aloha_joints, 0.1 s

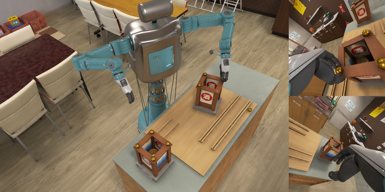R joints 111 89 -91 131 75 -74 44, 400 -360 1155, 0 1 -100, 100 0 0, 35, tips 15 22 124, 24 72 125, 7 71 125. L joints 103 76 -106 121 71 -50 30, 449 296 1053, -1 0 -100, -92 39 1, 31, tips 15 -24 125, 24 -70 125, 6 -70 125. Torso joints 380. Base. Camera 1278 -567 2101, -65 22 -73, 42 90 -10
[1.794, 1.323, -1.847, 2.118, 1.237, -0.865, 0.516, 0.32, 0.015, -0.024, 0.125, 0.024, -0.070, 0.125, 0.006, -0.070, 0.125, 1.933, 1.558, -1.586, 2.295, 1.314, -1.293, 0.776, 0.36, 0.015, 0.022, 0.124, 0.024, 0.072, 0.125, 0.007, 0.071, 0.125, 0.380, 0.000, 0.000, 0.000]

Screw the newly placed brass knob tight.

[1.762, 1.268, -1.816, 2.219, 0.948, -1.098, 1.111, 0.28, 0.016, -0.030, 0.123, 0.024, -0.070, 0.125, 0.006, -0.067, 0.124, 1.933, 1.558, -1.586, 2.294, 1.314, -1.292, 0.776, 0.36, 0.015, 0.022, 0.124, 0.023, 0.072, 0.125, 0.007, 0.071, 0.125, 0.380, 0.000, 0.000, 0.000]
